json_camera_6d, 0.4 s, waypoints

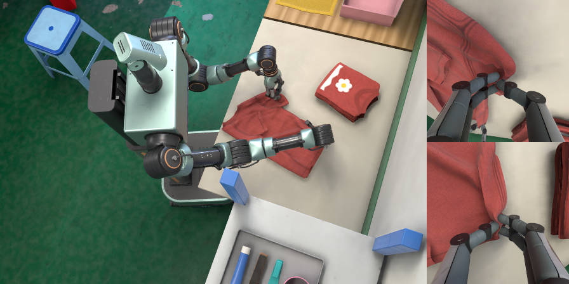R 443 -22 1698, 21 1 98, 66 -74 -14, 0, tips 0 -6 142, 12 7 145, -12 7 145. L 276 -205 1775, 29 53 80, 60 -75 28, 0, tips 0 6 142, 12 -5 144, -12 -5 144. Base. Camera 1695, -16 -29 -94
{"right": {"position": [0.443, -0.022, 1.698], "rotation": [-0.724, -0.671, 0.163, 0.657, -0.742, -0.136], "gripper": 0.000, "thumb": [0.000, -0.006, 0.142], "index": [0.012, 0.007, 0.145], "middle": [-0.012, 0.007, 0.145]}, "left": {"position": [0.276, -0.205, 1.775], "rotation": [-0.744, -0.402, 0.534, 0.605, -0.746, 0.280], "gripper": 0.000, "thumb": [0.000, 0.006, 0.142], "index": [0.012, -0.005, 0.144], "middle": [-0.012, -0.005, 0.144]}, "base": [0.000, 0.000, 0.000]}

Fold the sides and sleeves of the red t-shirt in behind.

{"right": {"position": [0.437, -0.015, 1.688], "rotation": [-0.760, -0.637, 0.130, 0.587, -0.758, -0.283], "gripper": 0.000, "thumb": [0.000, 0.011, 0.133], "index": [0.012, -0.008, 0.138], "middle": [-0.012, -0.007, 0.138]}, "left": {"position": [0.266, -0.198, 1.755], "rotation": [-0.720, -0.375, 0.584, 0.629, -0.708, 0.321], "gripper": 0.000, "thumb": [0.000, -0.010, 0.133], "index": [0.012, 0.007, 0.138], "middle": [-0.012, 0.009, 0.137]}, "base": [0.000, 0.000, 0.000]}
